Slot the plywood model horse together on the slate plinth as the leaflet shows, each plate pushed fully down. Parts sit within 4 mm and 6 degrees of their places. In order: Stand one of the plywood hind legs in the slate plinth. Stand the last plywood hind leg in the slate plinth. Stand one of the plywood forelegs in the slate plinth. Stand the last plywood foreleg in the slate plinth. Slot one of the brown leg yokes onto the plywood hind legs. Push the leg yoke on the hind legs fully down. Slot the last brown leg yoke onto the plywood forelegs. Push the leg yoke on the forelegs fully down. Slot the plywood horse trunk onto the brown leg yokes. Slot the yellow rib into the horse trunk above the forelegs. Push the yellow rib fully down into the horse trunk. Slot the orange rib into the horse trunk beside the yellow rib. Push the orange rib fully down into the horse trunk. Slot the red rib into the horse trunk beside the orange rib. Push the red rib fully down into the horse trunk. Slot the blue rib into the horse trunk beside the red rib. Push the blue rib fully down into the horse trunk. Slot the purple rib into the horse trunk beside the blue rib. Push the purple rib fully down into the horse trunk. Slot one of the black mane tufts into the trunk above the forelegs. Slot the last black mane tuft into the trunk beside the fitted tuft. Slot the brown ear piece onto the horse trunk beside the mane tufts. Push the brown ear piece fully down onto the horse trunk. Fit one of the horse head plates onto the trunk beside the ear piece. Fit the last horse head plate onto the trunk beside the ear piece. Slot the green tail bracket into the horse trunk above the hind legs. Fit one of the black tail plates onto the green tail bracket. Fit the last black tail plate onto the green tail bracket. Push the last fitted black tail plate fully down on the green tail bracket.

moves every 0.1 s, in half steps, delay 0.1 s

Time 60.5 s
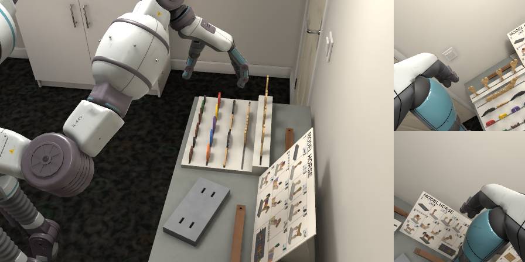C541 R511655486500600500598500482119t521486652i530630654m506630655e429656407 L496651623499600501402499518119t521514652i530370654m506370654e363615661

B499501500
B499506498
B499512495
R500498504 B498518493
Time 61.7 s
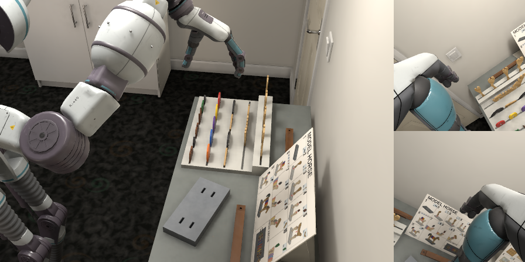C541 R511655498500600500597500475119t521486652i530630654m506630655e424656424 L505650636500600501403500525119t521514652i530370654m506370654e375615682

B495536486
B495534487
B496530488
B496526489
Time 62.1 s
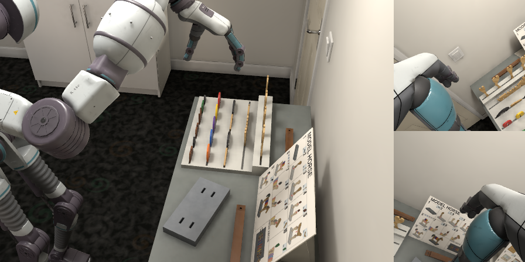C541 R511654506500600500596500472119t521486652i530630654m506630655e421656435 L511650644500600501404500528119t521514652i530370654m506370654e383615695

B497521491
B498516494
B499509497
hold
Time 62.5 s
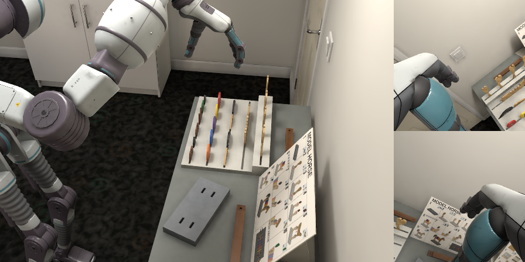C541 R512655510500600500595500469119t521486652i530630654m506630655e420656442 L515650648500600501405500531119t521514652i530370654m506370654e388615703

hold
R496500490
R485500475
R470500455e474506453
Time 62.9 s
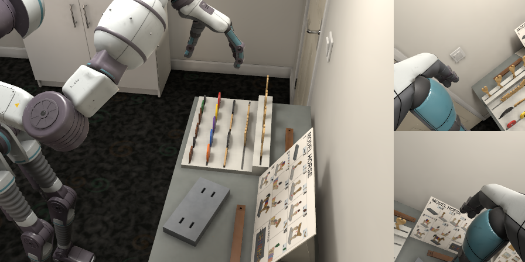C541 R511655509500600500595499469119t521486652i530630654m506630655e420656442 L514650647500600501405500531119t521514652i530370654m506370654e388615703

R458500434e455488424
R447498420e447486414
R443496412e441492414
R443502410e435484412
